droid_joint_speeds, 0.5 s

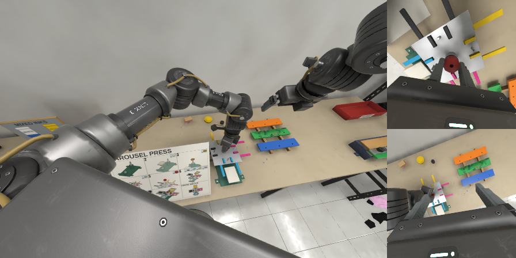R joints 120 27 -107 113 -70 -2 -26, 570 -154 404, 44 10 -89, 37 -93 8, 110. L joints 85 -6 -111 71 -69 2 67, 521 -17 116, 0 0 -100, 98 -20 0, 34. Torso joints 889. Base. Head 20 52. Camera 121 26 728, 58 21 -78, 34 -94 0

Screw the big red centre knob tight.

[0.00, 0.00, 0.00, 0.00, 0.00, 0.00, 0.00, 0.00, 0.10, -0.04, -0.21, 0.04, 0.18, 0.15, -1.09, 1.00, 0.000, 0.000, 0.000, 0.000, 0.00, 0.00]
